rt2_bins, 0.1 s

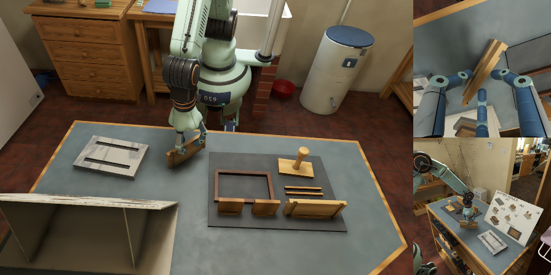R 439 -63 73, 4 4 -100, 71 70 5, 39, tips 0 -28 147, 24 14 147, -24 14 147. Base. Camera 944 25 655, -68 -4 -73, -9 100 3

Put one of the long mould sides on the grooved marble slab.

0 128 128 128 128 128 128 203 128 128 128 128 128 128 128 128 128 128 128 128
